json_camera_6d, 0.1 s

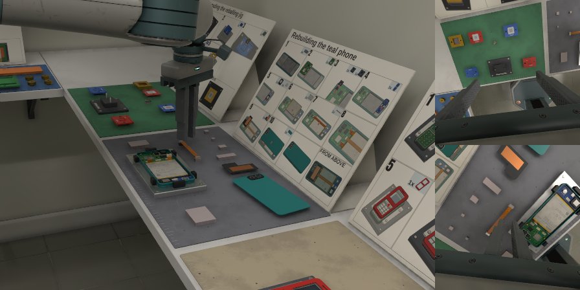R -70 -27 1213, -5 93 37, -56 28 -78, 17. L -260 -326 1411, -4 93 38, 39 36 -85, 128. Base. Camera 1314, 4 -93 -38
{"right": {"position": [-0.070, -0.027, 1.213], "rotation": [0.829, 0.241, -0.504, -0.557, 0.283, -0.781], "gripper": 0.017}, "left": {"position": [-0.260, -0.326, 1.411], "rotation": [0.920, -0.109, 0.376, 0.389, 0.363, -0.847], "gripper": 0.128}, "base": [0.000, 0.000, 0.000]}

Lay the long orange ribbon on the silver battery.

{"right": {"position": [-0.065, -0.027, 1.232], "rotation": [0.689, 0.298, -0.661, -0.724, 0.231, -0.650], "gripper": 0.017}, "left": {"position": [-0.260, -0.326, 1.411], "rotation": [0.920, -0.109, 0.376, 0.389, 0.364, -0.846], "gripper": 0.128}, "base": [0.000, 0.000, 0.000]}
